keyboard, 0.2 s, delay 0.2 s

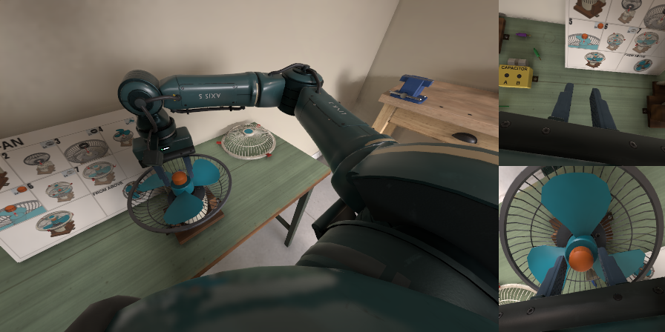R -181 318 297, 1 100 1, -89 1 -46, 49. L -514 239 89, -28 84 47, 86 0 50, 27. Base. Head -38 43. Camera 506, 0 69 73, 100 0 0

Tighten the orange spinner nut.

R> d1 f2 x28
